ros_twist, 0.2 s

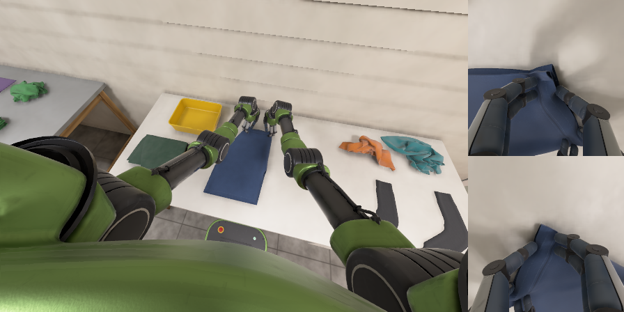R 734 -61 820, -11 -7 -99, -82 -56 14, 26, tips 0 -23 146, 12 22 147, -12 20 147. L 733 62 820, -11 7 -99, 83 -55 -13, 27, tips 0 23 146, 12 -22 147, -12 -20 147. Base. Camera 98 15 1610, 47 11 -88, 22 -97 0

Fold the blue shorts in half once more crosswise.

right_twist: {linear: {x: -0.008, y: -0.005, z: 0.000}, angular: {x: 0.00, y: 0.00, z: 0.00}}
right_gripper: {position: 0.016}
right_thumb: {thumb_x: 0.000, thumb_y: 0.011, thumb_z: 0.000}
right_index: {index_x: 0.000, index_y: -0.016, index_z: 0.000}
right_middle: {middle_x: 0.000, middle_y: -0.017, middle_z: -0.004}
left_twist: {linear: {x: -0.004, y: 0.006, z: 0.000}, angular: {x: 0.00, y: 0.00, z: 0.00}}
left_gripper: {position: 0.017}
left_thumb: {thumb_x: 0.000, thumb_y: -0.010, thumb_z: 0.000}
left_index: {index_x: 0.000, index_y: 0.015, index_z: 0.001}
left_middle: {middle_x: 0.000, middle_y: 0.013, middle_z: 0.001}
cmd_vel: {linear: {x: 0.000, y: 0.000}, angular: {z: 0.00}}
